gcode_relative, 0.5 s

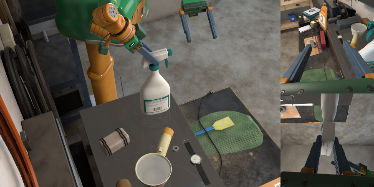R 303 -283 482, 45 33 -83, -59 81 0, 24. L 414 -139 484, 48 -78 -39, -85 -52 0, 75. Camera 608 -1029 1227, -29 60 -75, 92 38 -5

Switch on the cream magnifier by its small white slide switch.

T1 G91 G1 X-1.5 Y-0.9 Z1.2 A0.0 B0.2 C0.0 S63.0
T2 G91 G1 X-0.3 Y0.4 Z0.2
